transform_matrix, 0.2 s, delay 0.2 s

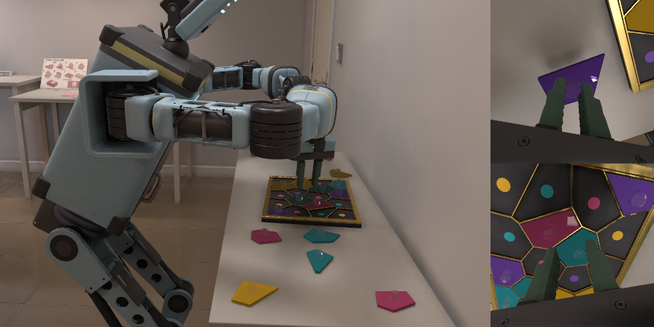R 469 -82 80, -3 10 -99, -95 -31 -1, 31. L 456 224 79, 0 0 -100, -66 -75 -1, 16. Base. Camera 334 -1221 472, -2 96 -29, 100 3 2
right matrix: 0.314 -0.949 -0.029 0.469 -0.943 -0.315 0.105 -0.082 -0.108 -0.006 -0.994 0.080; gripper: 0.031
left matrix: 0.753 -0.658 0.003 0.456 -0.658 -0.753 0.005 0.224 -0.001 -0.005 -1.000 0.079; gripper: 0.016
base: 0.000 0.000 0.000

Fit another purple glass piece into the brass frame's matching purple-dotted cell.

right matrix: 0.383 -0.923 -0.029 0.424 -0.921 -0.384 0.065 -0.149 -0.071 0.002 -0.997 0.080
left matrix: 0.988 -0.154 0.002 0.442 -0.154 -0.988 0.001 0.181 0.002 -0.001 -1.000 0.079; gripper: 0.000
